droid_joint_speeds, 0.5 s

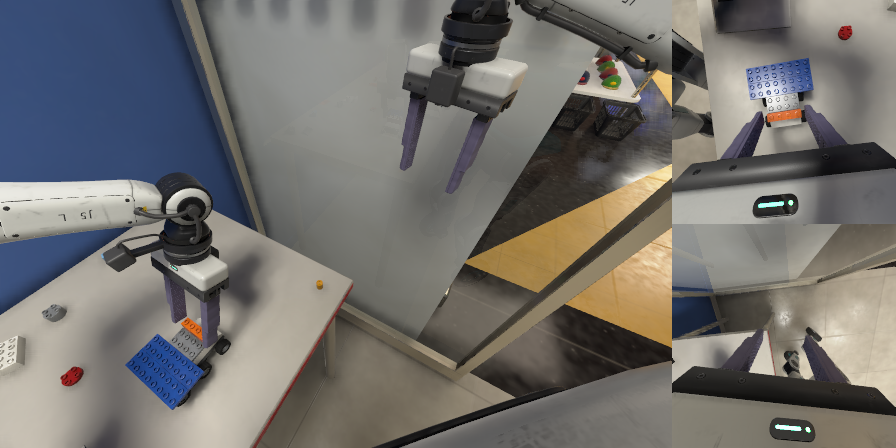R joints 105 51 -83 99 -77 106 -69, 450 -260 308, 0 0 -100, -87 -50 0, 76. L joints 96 25 -116 93 -78 87 18, 400 184 80, -26 27 -93, 72 69 -1, 76. Torso joints 395. Base. Head -15 47. Camera 147 -21 564, 66 -18 -73, -26 -97 0

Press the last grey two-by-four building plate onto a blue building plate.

[0.00, 0.00, 0.00, 0.00, 0.00, 0.00, 0.00, 0.41, 0.17, 0.59, -0.04, 0.27, -0.13, 0.00, -0.23, 0.52, 0.000, 0.000, 0.000, 0.000, 0.00, 0.00]
